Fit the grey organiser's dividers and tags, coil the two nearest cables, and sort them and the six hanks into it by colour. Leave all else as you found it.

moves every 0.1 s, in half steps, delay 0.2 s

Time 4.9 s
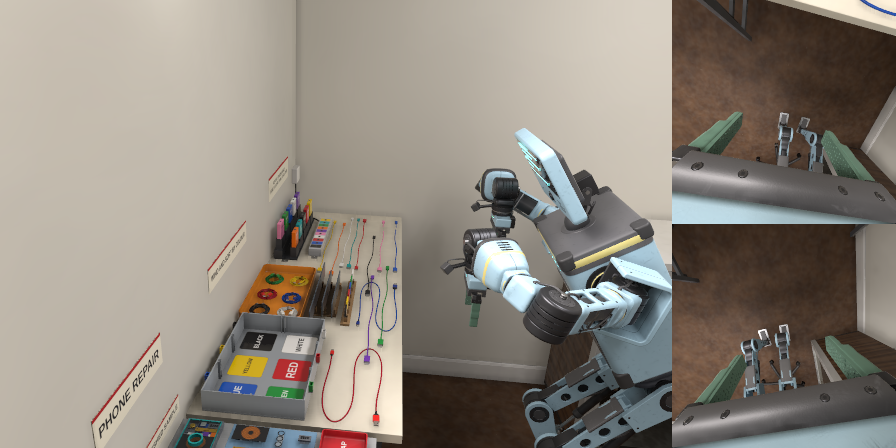C520 R641678678500600501513499599110e652642752 L601688587501600500512500599110e623645515

hold
R500496500e497504500 L500496500
R500488500e487512494 L500486500e496506502
R501476499e483512492 L500474500e493506505
R501464499e484500488 L500464500e495494506
R500454500e487490488 L500454500e497482506
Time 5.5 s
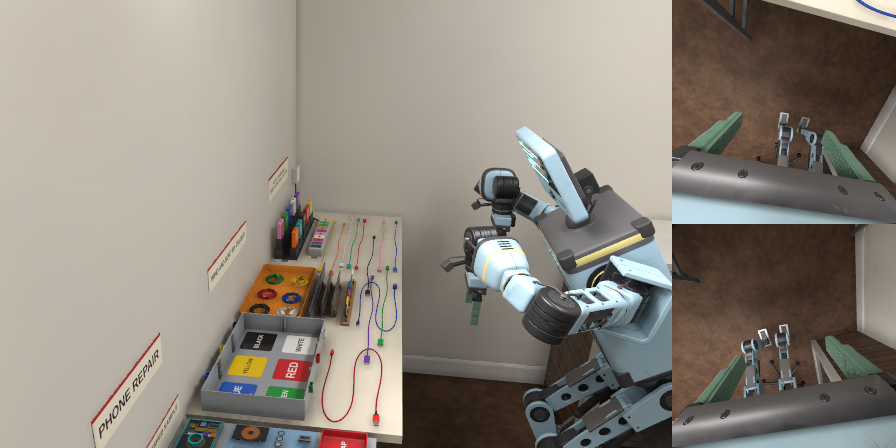C520 R641675678500600501513499599110e650644751 L601685587500600500512500599110e622646515

R500444500500500503500e486482485 L500442500500500503500e499474504
R500454500e491482489 L500454500e500478506
R500468500e495486493 L500470500e500484506
R501468501e498482493 L500468500e502478504
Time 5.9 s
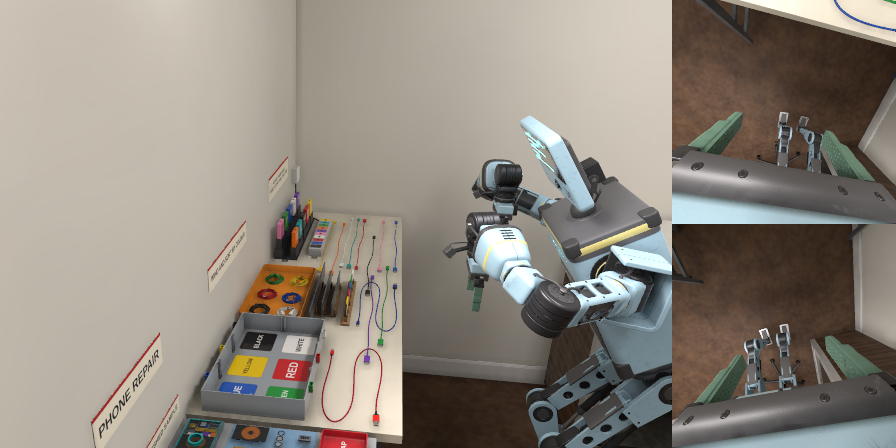C520 R642664678499600501513500599110e647641748 L601675587499600500512500599110e622641516

R500460500e501472493 L500458500e504468504
R501458499e503468494 L501456501e506462503
R501460499e503470494 L501458501e506464503
R500462500e504474493 L500462500e506470503
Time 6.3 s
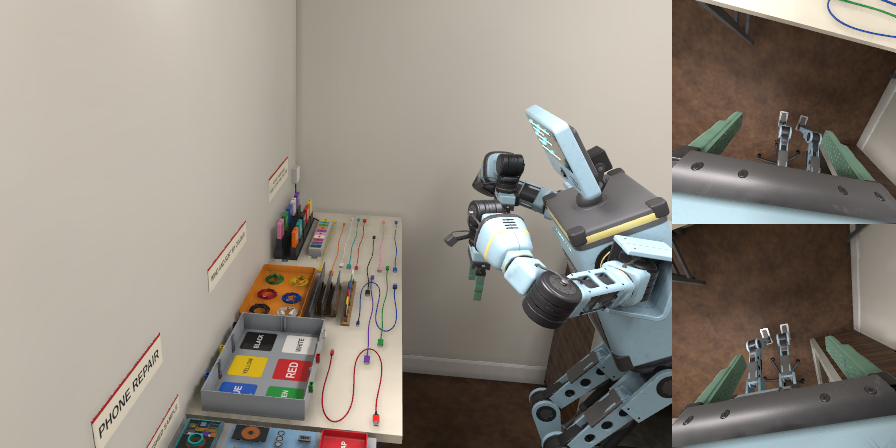C520 R642656678499600501513499599110e647635747 L601666587499600500512500599110e622635517

R500460500e507468495 L500460500e509466502
R500460500e511464497 L500460500500500503500e510464504
R501458501501500501500e515462498 L501458499e510464504
R501456501e518456498 L500454500e514460505
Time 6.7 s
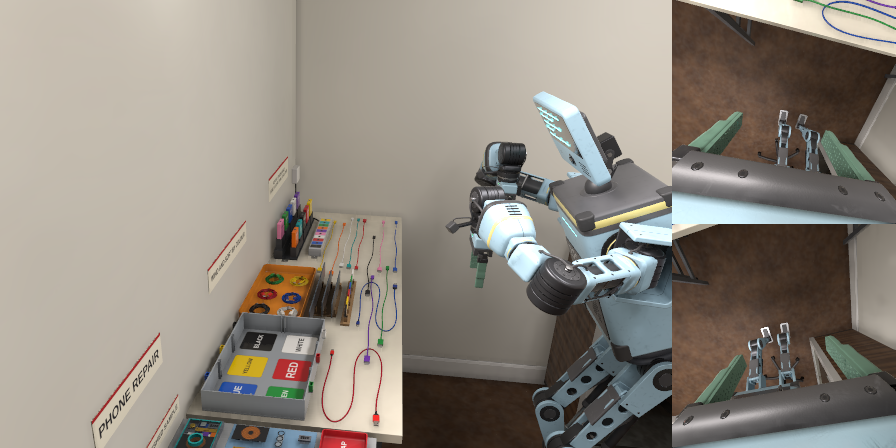C520 R642647678499600501513499599110e649628745 L601657587499600500512501599110e624628518

R500456500e523454499 L500454500e516458506
R500458500e525456499 L500460500e517460508
R500462500e528460499 L500464500e519464509
R500470500499500499500e531464498 L500472500500500497500e522468509
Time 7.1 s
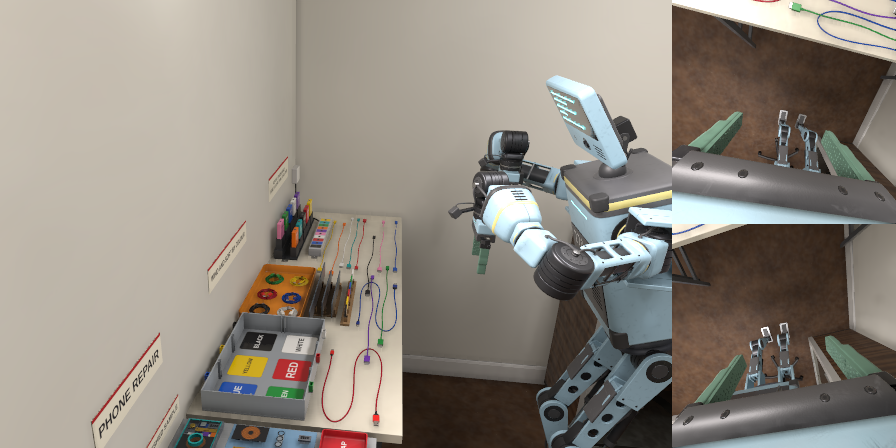C520 R642638678498600501513499599110e653619745 L601647587498600500512500599110e627619519

R497482500e531472498 L500484500e520478510
R496496502500500497500e520488499 L497500500500500497500e512500511
R497504500 L497508500500500497500e502512507
R497504500 Le497510503
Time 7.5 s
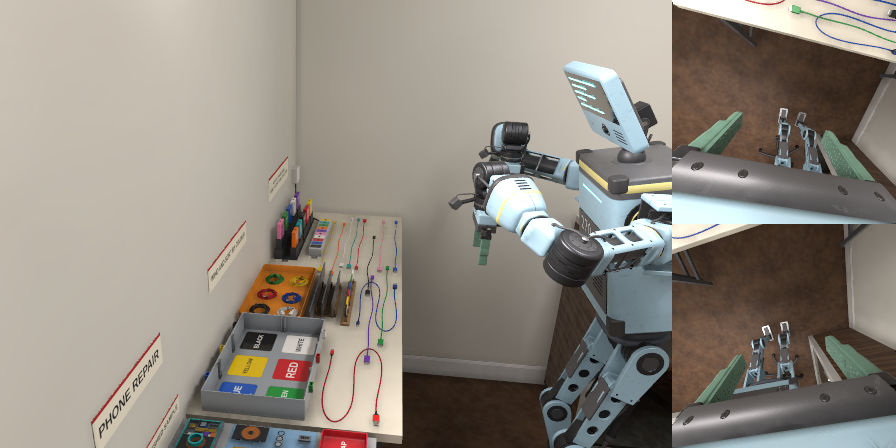C520 R642633678499600501513499599110e659613744 L601644587500600500512500599110e631614522

R500496500500500500500
hold
hold
B502501499
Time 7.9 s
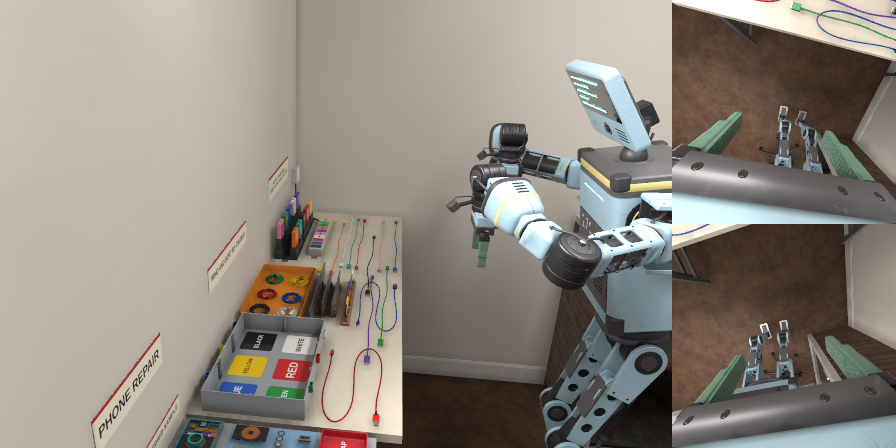C520 R641634678501600501513499599110e659613744 L601645587501600500512500599110e631616522

B508504495
B517509490
B526514485
B535519480
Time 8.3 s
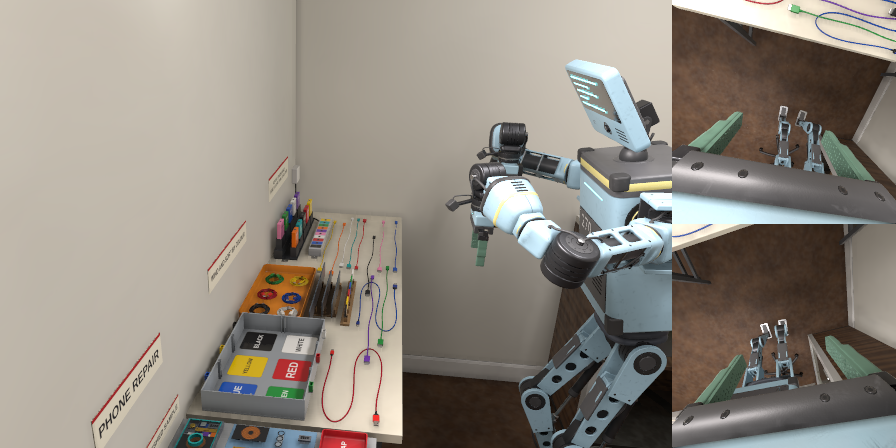C520 R640634678500600501514499599110e657613744 L597644588500600500514500599110e626616522

B542523476
B548526473
B553528470
B558529467
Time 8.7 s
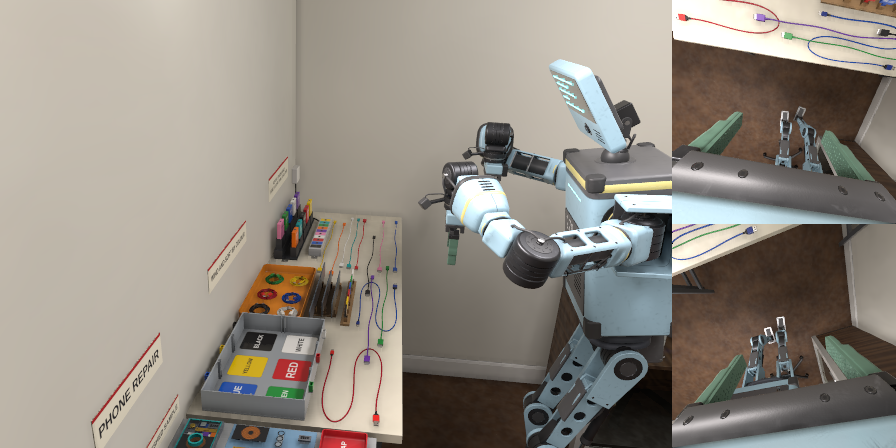C520 R624634676500600501521499598110e647613741 L576644589501600500520500598110e601616521

B560530465
B561531465
B560531465
B559530466
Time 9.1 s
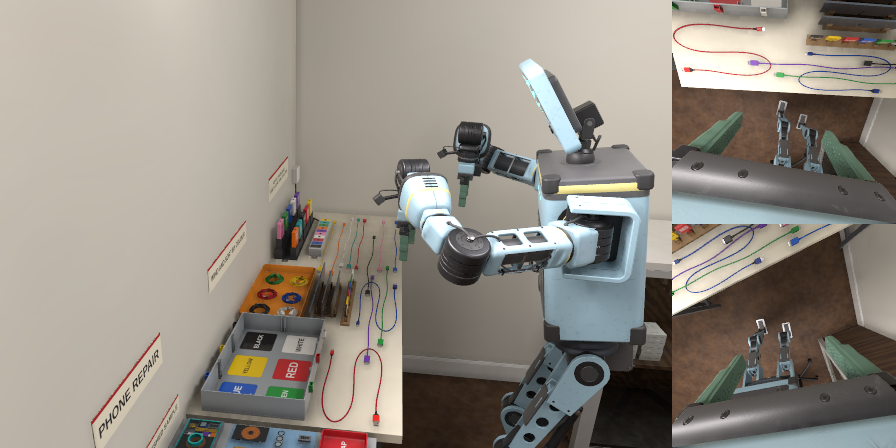C520 R602634676500600501531499595110e632613738 L546645594501600500530500595110e564616524

B556529468
B551527471
B545524474
B538520478
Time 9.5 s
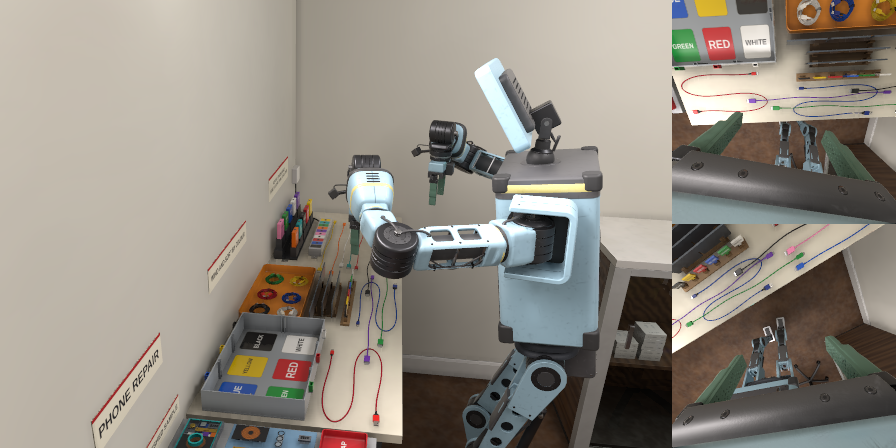C520 R582634678501600501540499592110e618613736 L517645601501600499539500592110e529616530

B531517482
B523512487
B514507492
hold
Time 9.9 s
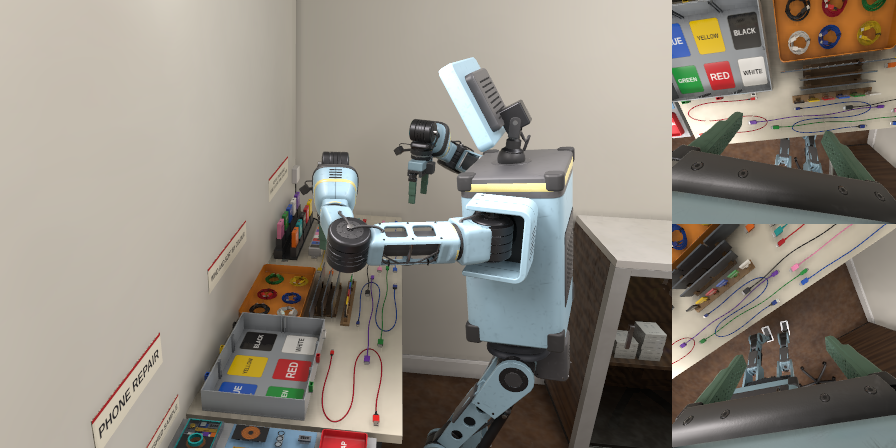C520 R570634679501600501545499589110e609613736 L501645607501600499544500590110e509616535

hold
hold
hold
hold
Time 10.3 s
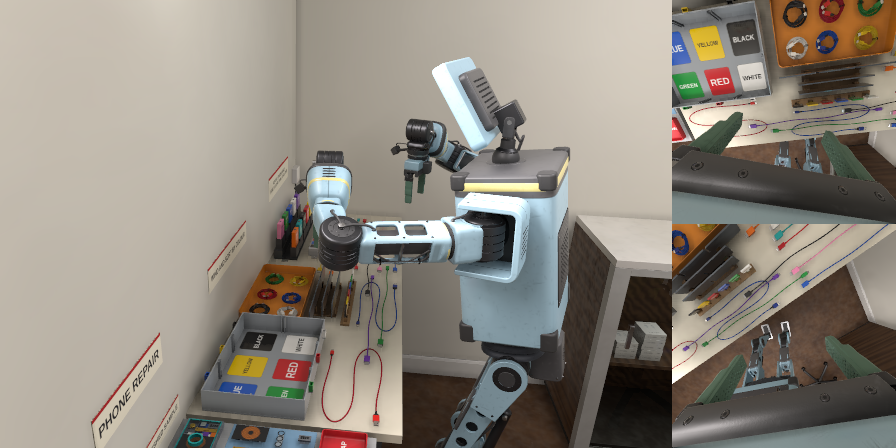C520 R570634680500600501545499589110e609613736 L501644608500600500545500589110e507616536

hold
hold
hold
hold
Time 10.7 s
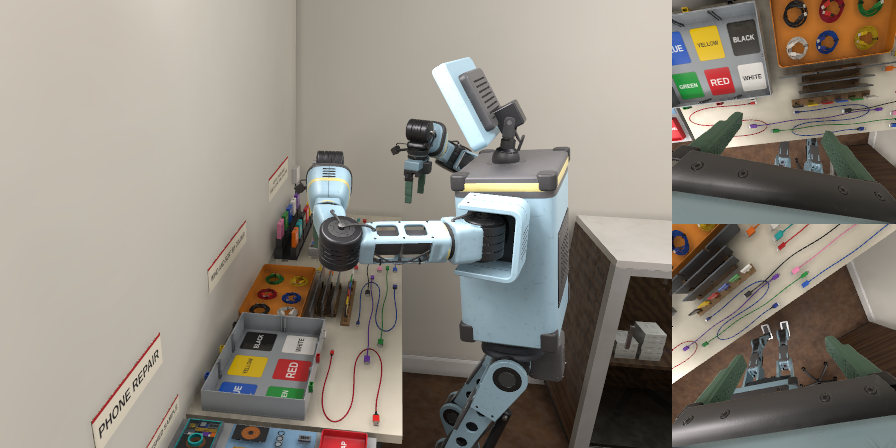C520 R570634680501600500545499589110e608613736 L500644608501600499545500589110e507616536

R499500504500502500500
R499500516497506500500
R500500530497510500500
R502500542494514500500e542500519
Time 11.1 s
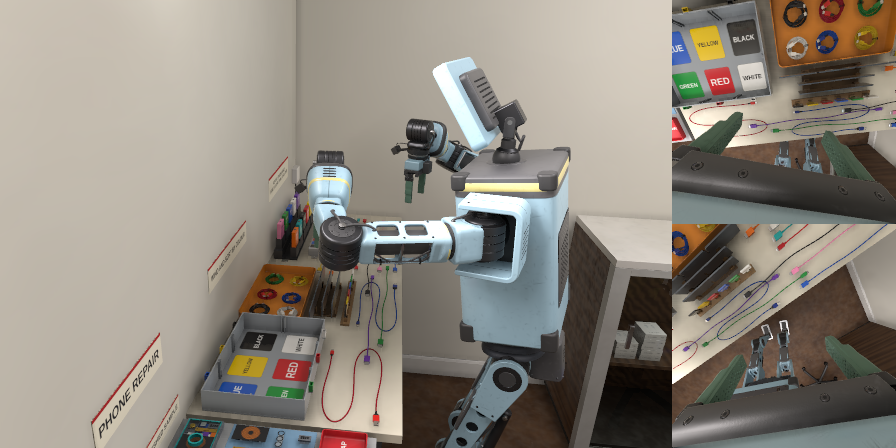C520 R570634681501600500547500588110e610613737 L500644607500600500545500589110e507616536

R504500558494518500500e558498525
R507500570493522502500e571500526 L500500500
R511500580492526503500e581502524
R519500590493530505500e589500521
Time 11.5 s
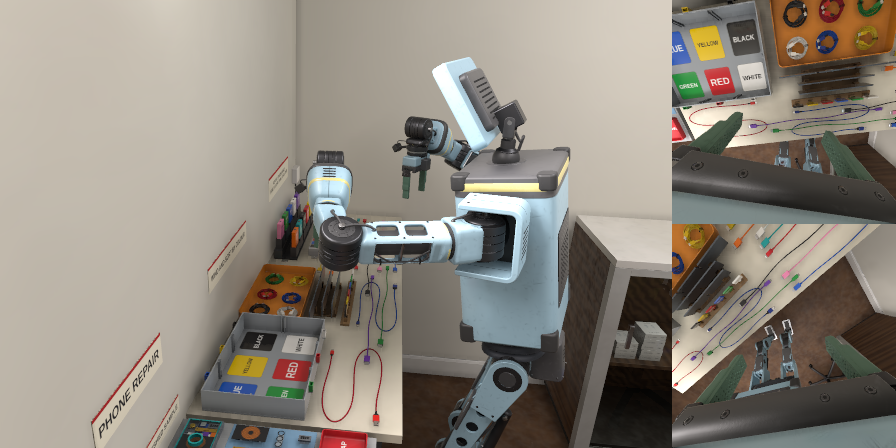C520 R570634693500600495558504581110e621614741 L500644608501600500545500589110e507616536

R526500594493532505500e594500518
R533498595494532503500e597496512
R540498596496530504500
R544498591497530506500
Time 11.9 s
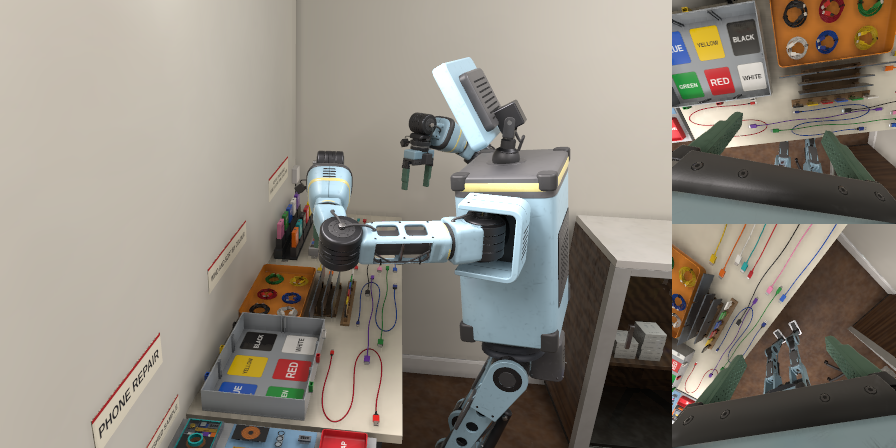C520 R576634712495599490575510565110e641614745 L501645608501600500545500589110e507616536

R547500585497528506500
R546496577497526506500
R544496564499522504500
R538496550500518503500
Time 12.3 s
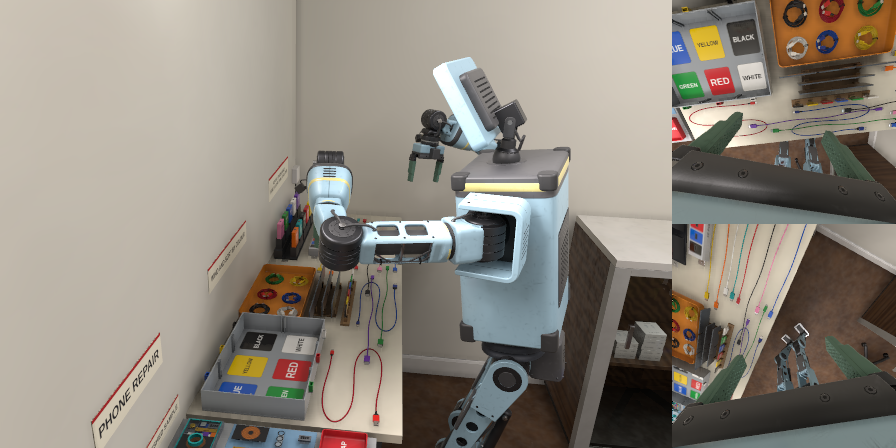C520 R586633730488599489586515548110e660613744 L501644608500600500545500589110e507616536

R529498534501512501500
R517500520501508501500
R508500510
hold
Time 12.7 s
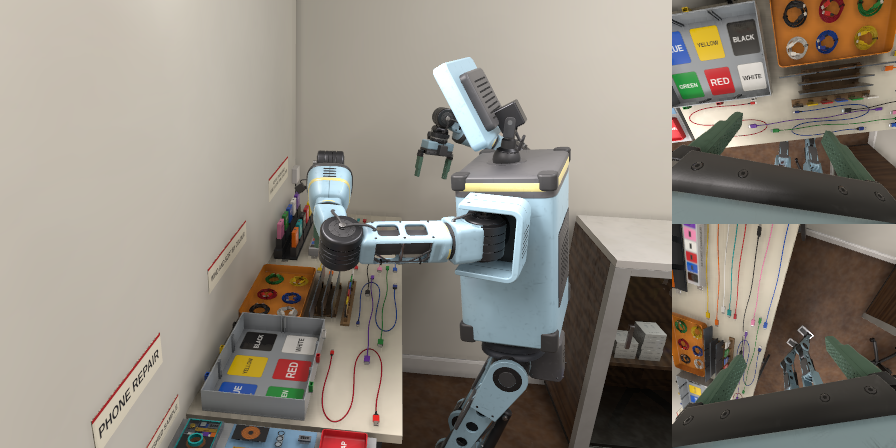C520 R592633738486598491591517539110e669613742 L501644608500600500545500589110e507616536

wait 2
L499500501
L497502506501500501500
L493506510504502504500
L490510518506504505500
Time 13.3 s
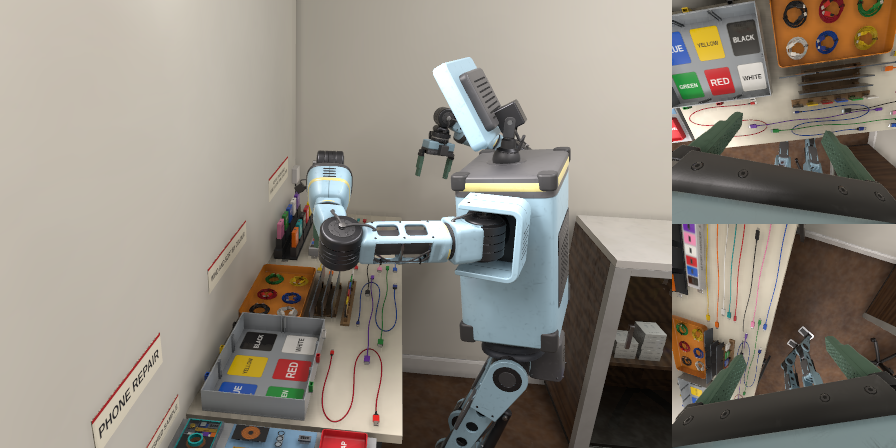C520 R593633739485599491591517539110e669613742 L500644608500600500545500589110e507616536

L486512525509504508500
L482514532509506511500
L476514538512508514500
L473516545515510516500
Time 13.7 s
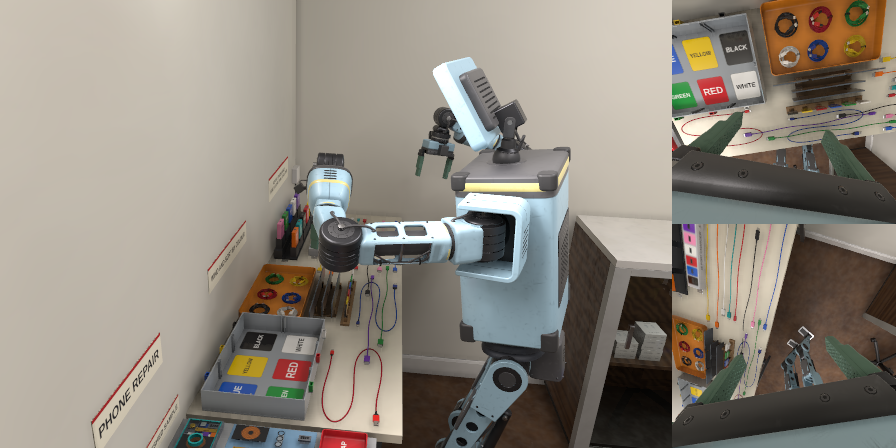C520 R592633739486599491591517539110e669613742 L497647613494600506548498588110e507617538

L470518548517512520500
L467518554517514523500
L465514560517516526500
L462512566520518529500
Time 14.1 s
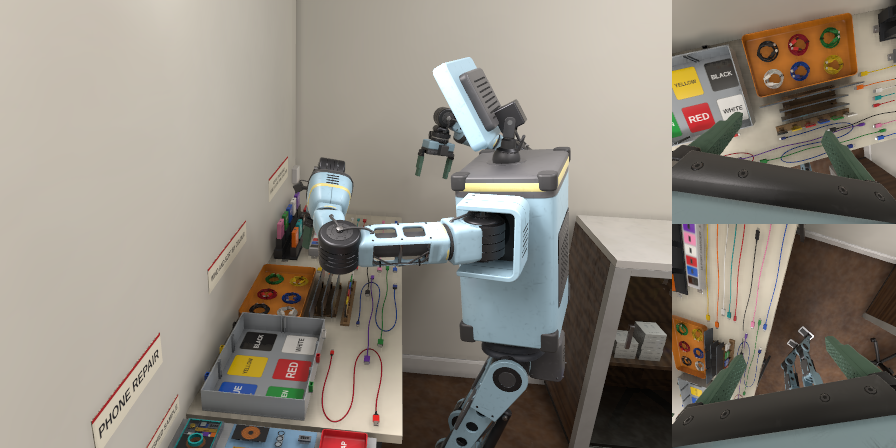C520 R592633739486599491591517539110e669613742 L491651624482597518556495583110e507620540

L463510571522522533500e499512516
L464506575520526537500
L467498578520528540500
L470494581521530543500
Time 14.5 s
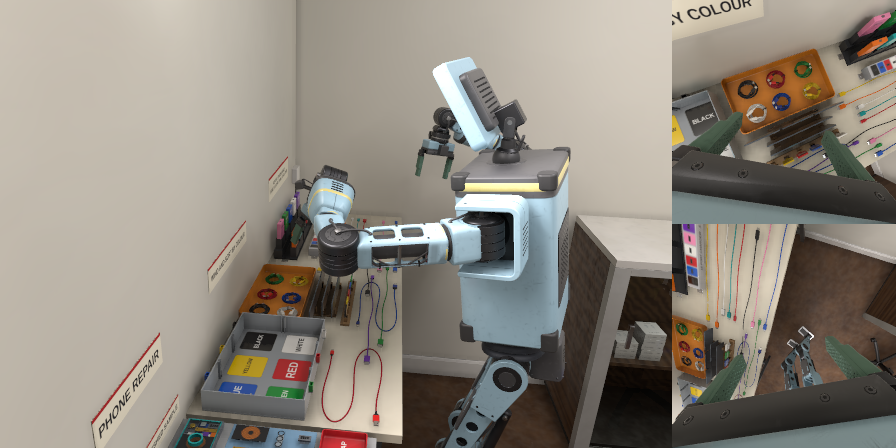C520 R592633739486599491591517539110e669613742 L483653639465586536570498572110e507623544

L476490586519534547500
L485482589520538553500
L496474588519542557500
L506468586516544560500
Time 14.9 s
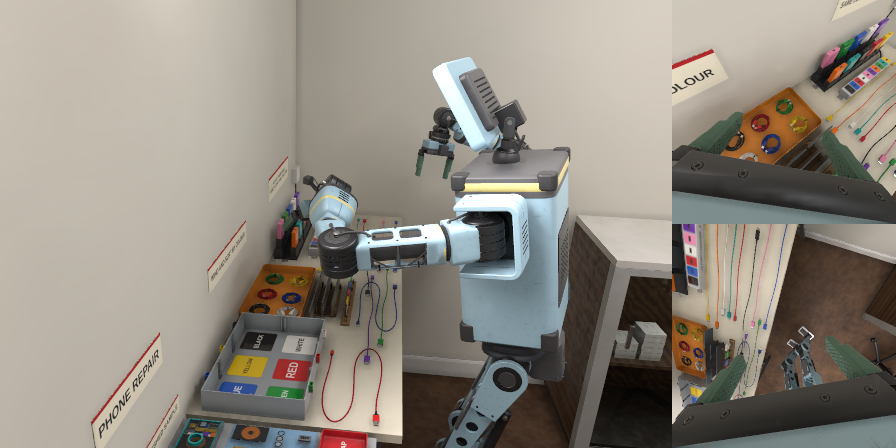C520 R592633739486599491591517539110e669613742 L478651657451565558583516553110e507628549

L517464583515546564500
L527462578513546566500
L536460570511548566500
L543460563508548569500
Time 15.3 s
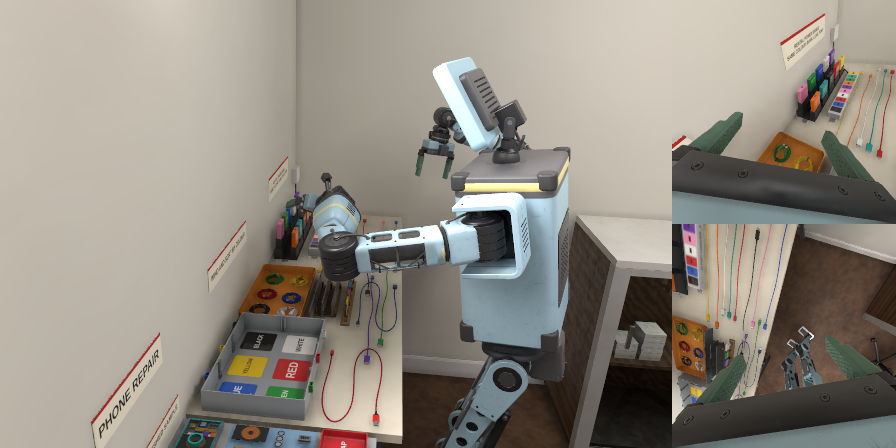C520 R593633739486599491591517539110e669613742 L481643675451534581582550528110e508632554

L548464554507548570500
L551470546505546569500
L550476534502546569500
L551484524498546568500
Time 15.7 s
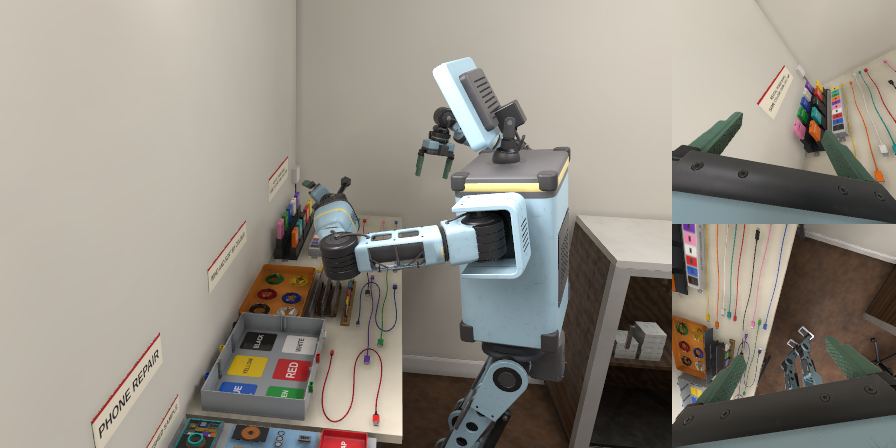C520 R593633739486599491591517539110e669613742 L491636687472509596552585507110e508632558

L550494516496546567500
L551506509496546567500
L550518502492546566500
L546528493488548564500e498472511
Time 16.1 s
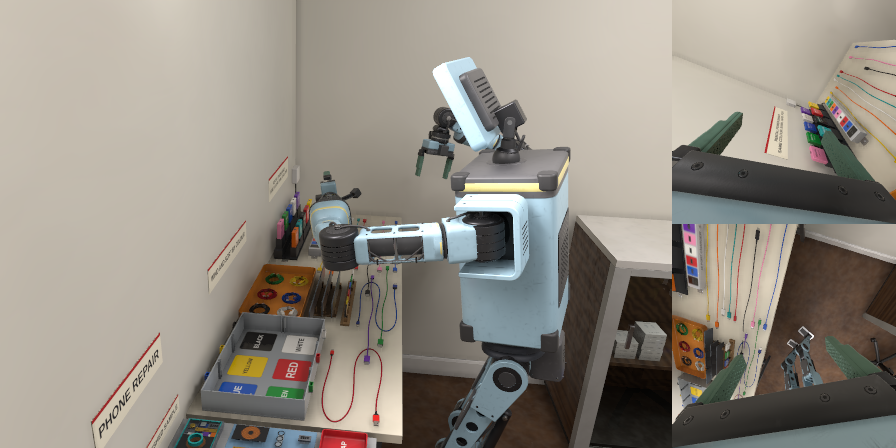C520 R593633739485599491591517539110e669613742 L502634691503504600504600495110e508627560

L545538486486548563500
L543554479483548560500
L535558473479548556500e502478518
L528568466475548555500e503484521
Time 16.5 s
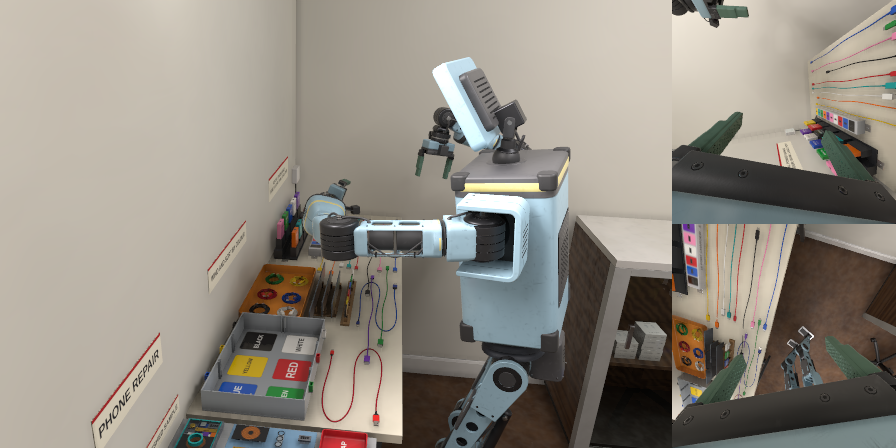C520 R592633739486599491591517539110e669613742 L512643688532522592455589494110e507621562

L516574461472546552500e504486522
L505578456467542548500e503486524
L492568455467536546500e504484522
L483566453467530543500e505490524
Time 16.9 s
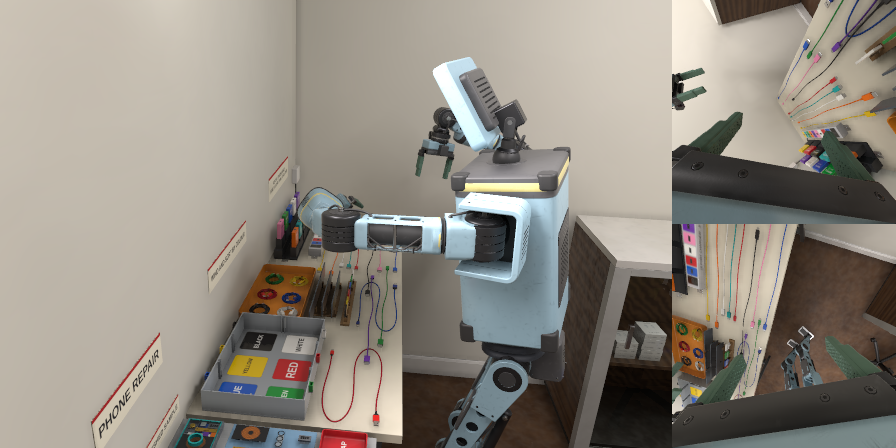C520 R592633739485599491591517539110e669613742 L515658680545555571423564499110e508618567

L475556453467526540500e505490521
L466548454465522536500e505490524
L462542455466518534500e504494522
L458530457468516533500e505490518
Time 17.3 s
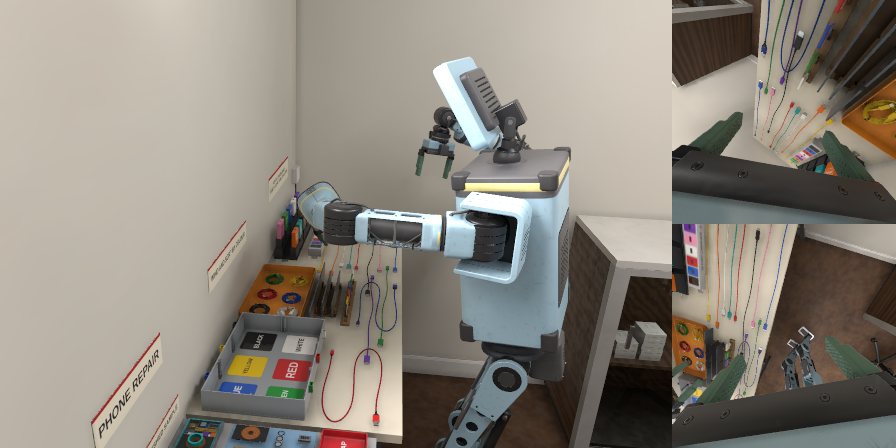C520 R593633739486599491591517539110e669613742 L511671670537582545408539504110e509617571

L460524458470514530500e505492518
L460520461472510526500e505494515
L461512465474508525500e505494515
L464508468477506522500e505496512
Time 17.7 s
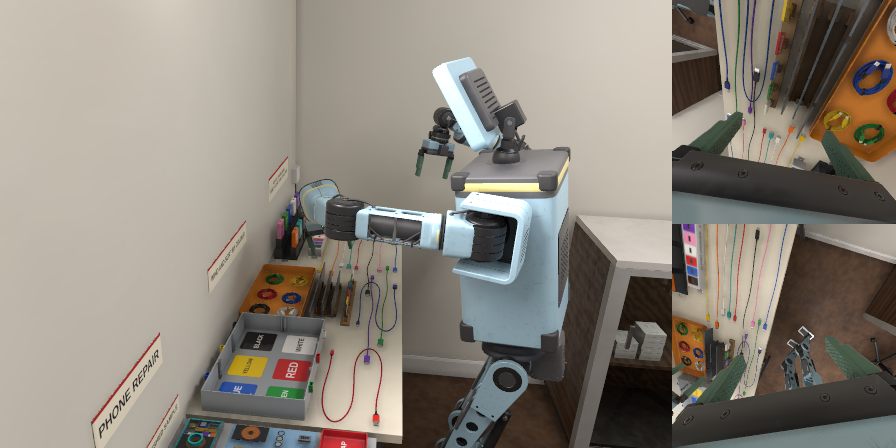C520 R593633739485599491591517539110e669613742 L502676661520595522402519508110e510615575

L467502471480504519500e505494510
L472502475482504516500e503496511
L478500480485502514500e502498510
L481498485488502511500e502498507
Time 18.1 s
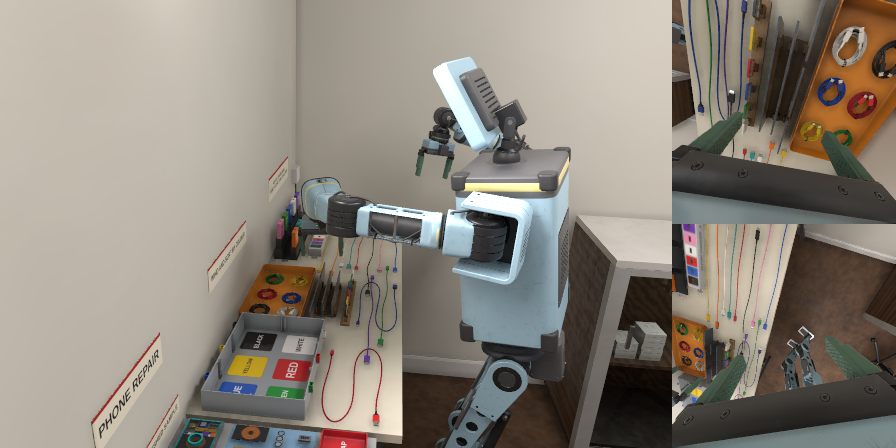C520 R593633739485599491591517539110e669612742 L494677655506600507401505510110e511614577

L485498489492502506500
L491500492496500504500
hold
hold
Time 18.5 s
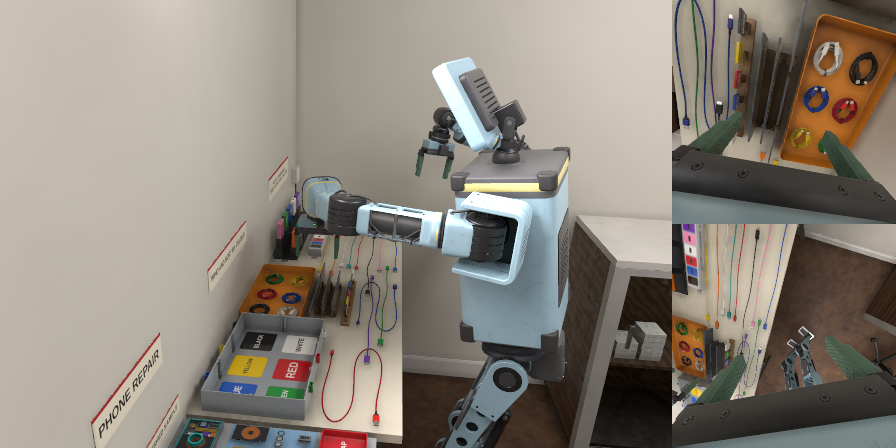C520 R592633739486599491591517539110e669613742 L491677652500600500401500511110e511614578

hold
L510508522499500499500
L519514539
L517512532
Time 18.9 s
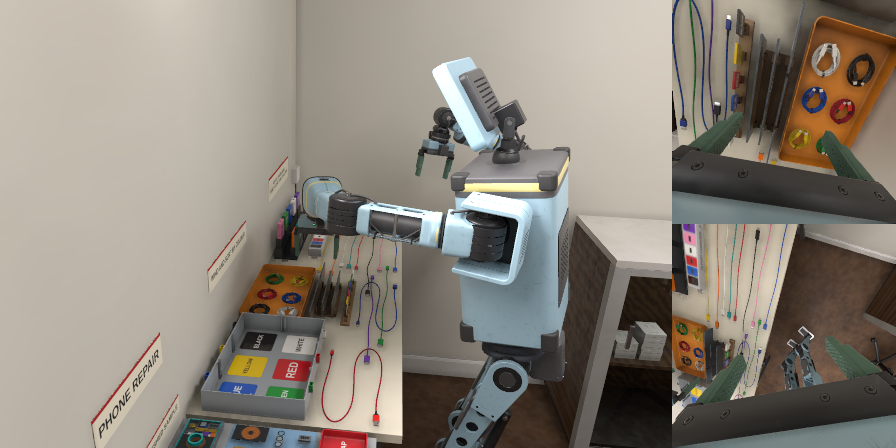C520 R592633739485599491591517539110e669613742 L491678653500600500401500510110e512614580

hold
hold
hold
L498522493500502500472
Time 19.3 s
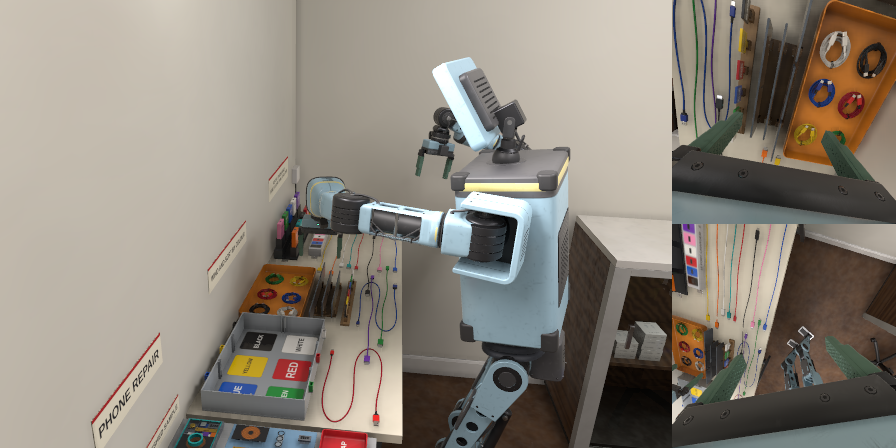C520 R593633739485599491591517539110e669613742 L494679657500600500401500510110e514615584

L498544487500502500460
L498556482500500500460
L496554480501500501460
L496556480501500501460
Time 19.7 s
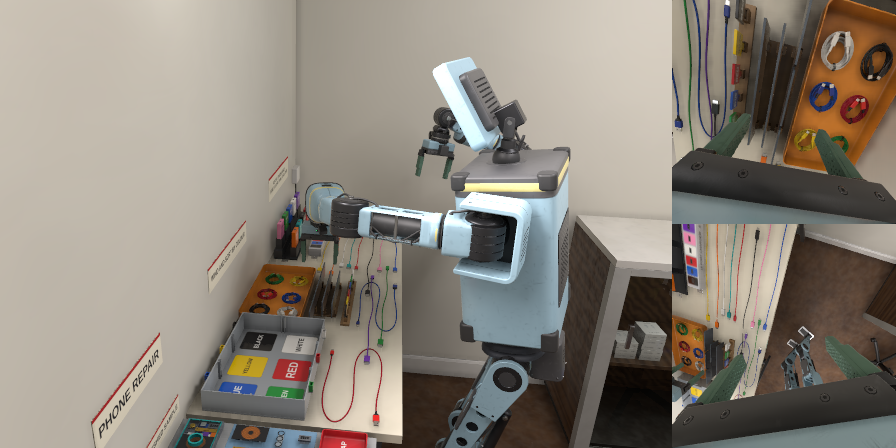C520 R593633739486599491591517539110e669613742 L493687655500600500401500511076e513619582

L499556483500500500461
L498552490500500500500
L498548496
L501546499
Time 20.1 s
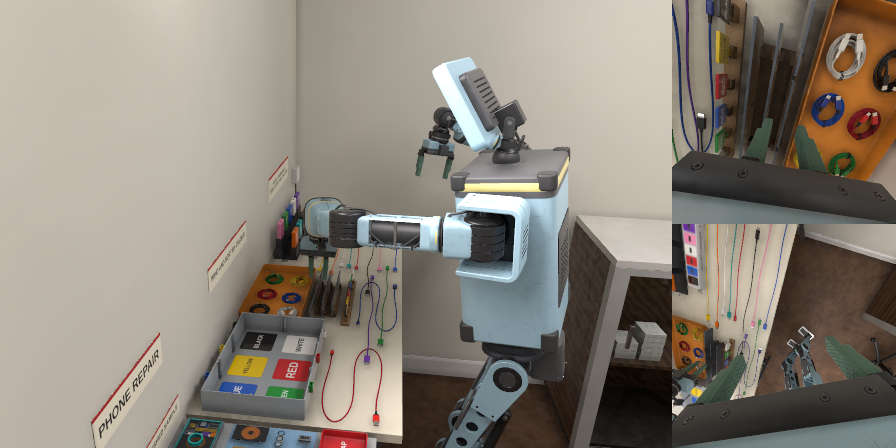C520 R593633739485599491591517539110e669613742 L493698652500600500401500511022e512625579

L500542500
L500526500
L500508500
hold
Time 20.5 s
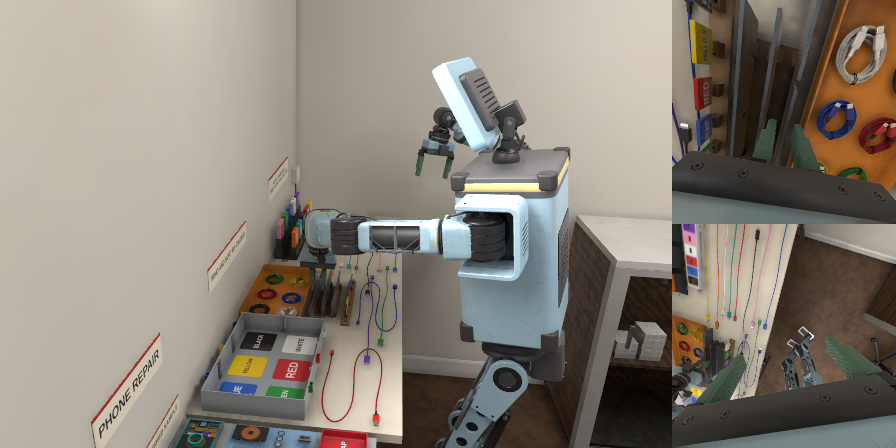C520 R592633739486599491591517539110e669613742 L493707652500600500401500511022e514629581

L500500500500500500478
hold
L500500500
hold
hold
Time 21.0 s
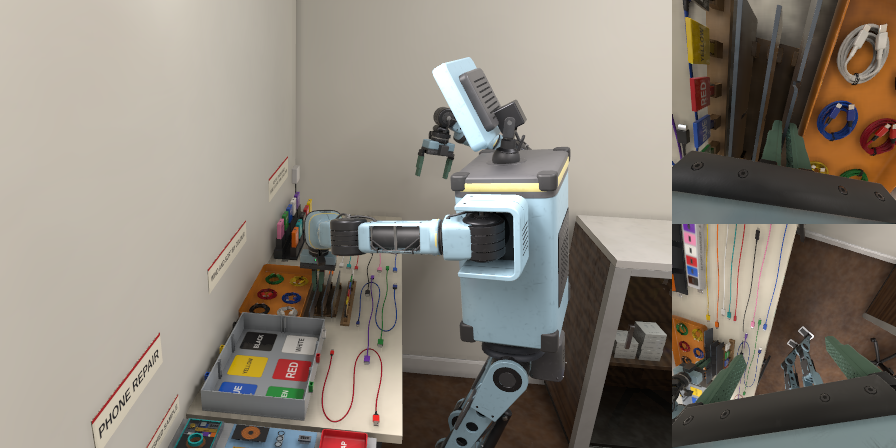C520 R593633739485599491591517539110e669613742 L493707651500600500401500511003e514629580

hold
L500470500
L500440500
L498424496
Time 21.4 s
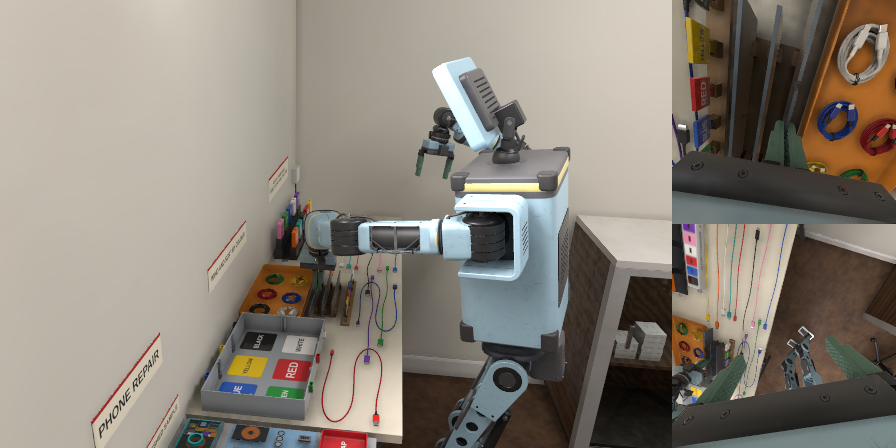C520 R592633739486599491591517539110e669613742 L493705651500600500401500511003e513628580

L496430486
L488450457
L478472426
L472490405
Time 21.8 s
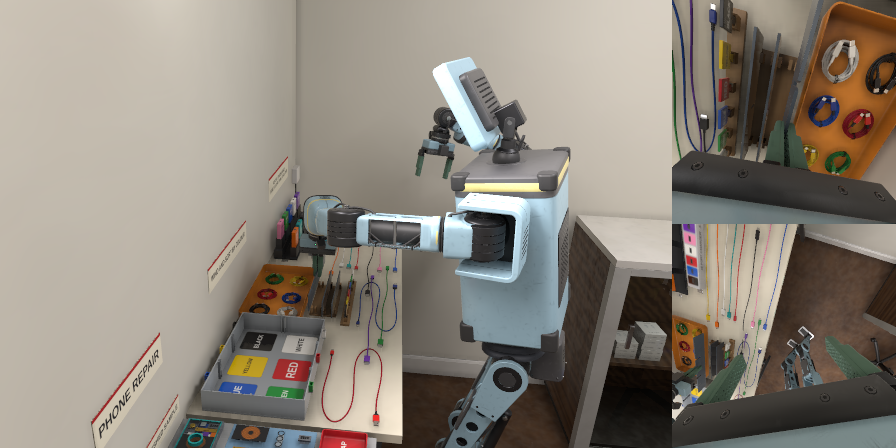C520 R593633739485598491591517539110e669613742 L492690648500600500401499511003e510620574

L472496402
L474502401
L474502404
L472500402
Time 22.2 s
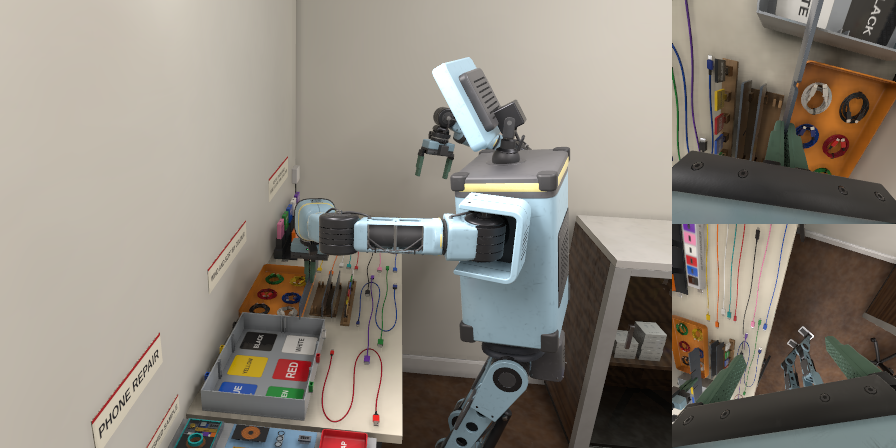C520 R592633739485599491591517539110e669613742 L486689627500600501401500511003e506619554

L472500402
L472500402e510490420
L472502402
L472500402
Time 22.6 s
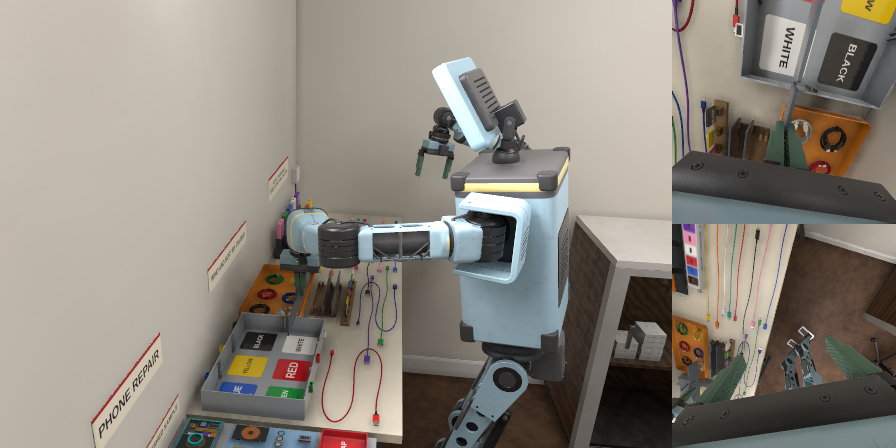C520 R592633739485599491591517539110e669613742 L480689606500600501401500511003e507618536

L474500404
L472500402
L472500402
L472500402
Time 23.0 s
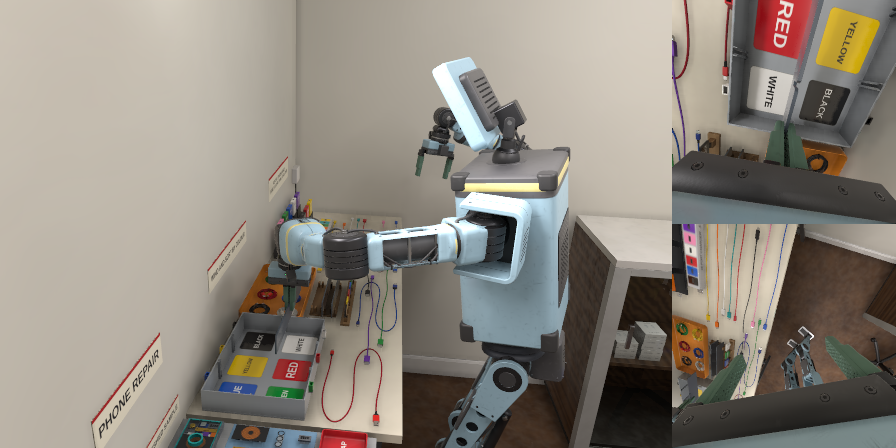C520 R592633739485599491591517539110e669613742 L474689585500600501401500511003e512617520

L472500402
L474500401e527494449
L477500409e525492458
L483500444
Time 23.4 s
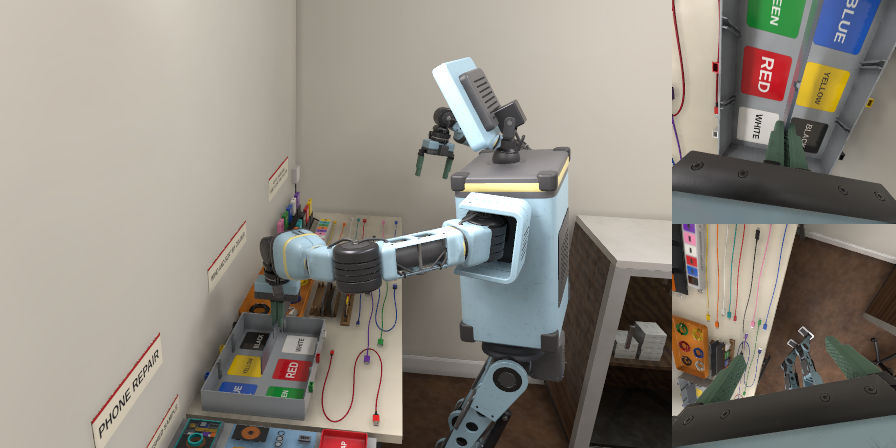C520 R592633739485599491591517539110e669613742 L468690564500600501401500511003e517617507

L495500482
hold
hold
hold
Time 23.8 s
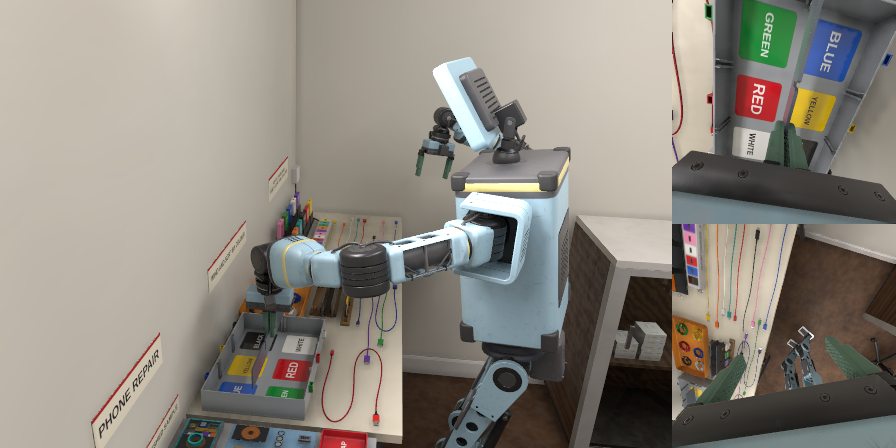C520 R592633739486599491591517539110e669613742 L466690556500600500401500511003e519616504

hold
L500502500
L499504501
L497508500
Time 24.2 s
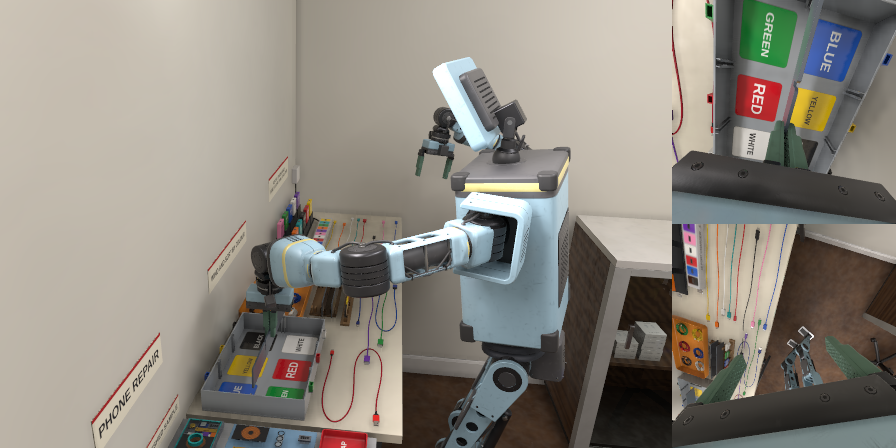C520 R593633739485599491591517539110e669613742 L466690556500600500401500511003e519617504

L497508500
L499508501
L499506501501500499500
L500508500
